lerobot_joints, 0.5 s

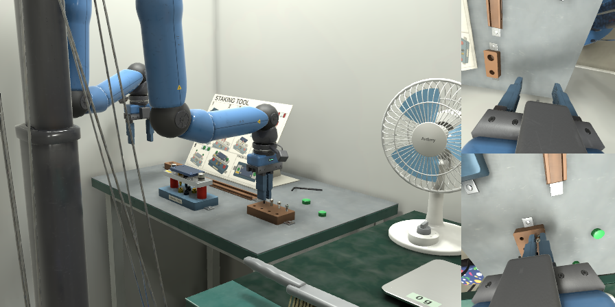R joints -2 -4 94 0 -90 -88, 411 -204 49, 0 0 -100, 100 0 0, 10. L joints 24 -14 120 0 -106 -114, 324 321 142, 0 0 -100, -100 0 0, 63. Torso joints 808. Base. Camera -602 -1268 511, 62 75 -23, 77 -64 0
{"right_j1.pos": -2.0, "right_j2.pos": -3.7, "right_j3.pos": 94.0, "right_j4.pos": 0.0, "right_j5.pos": -90.2, "right_j6.pos": -87.8, "right_grip.pos": 10, "left_j1.pos": 23.5, "left_j2.pos": -13.6, "left_j3.pos": 120.0, "left_j4.pos": 0.1, "left_j5.pos": -106.4, "left_j6.pos": -113.7, "left_grip.pos": 67, "t1.pos": 808.5, "forward.pos": 0.0, "left.pos": 0.0, "turn_left.pos": 0.0}

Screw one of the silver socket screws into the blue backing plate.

{"right_j1.pos": -2.0, "right_j2.pos": -4.0, "right_j3.pos": 97.1, "right_j4.pos": 0.0, "right_j5.pos": -93.1, "right_j6.pos": -87.8, "right_grip.pos": 0, "left_j1.pos": 23.6, "left_j2.pos": -13.7, "left_j3.pos": 120.0, "left_j4.pos": 0.1, "left_j5.pos": -106.4, "left_j6.pos": -113.7, "left_grip.pos": 67, "t1.pos": 808.5, "forward.pos": -0.1, "left.pos": 0.0, "turn_left.pos": 0.0}
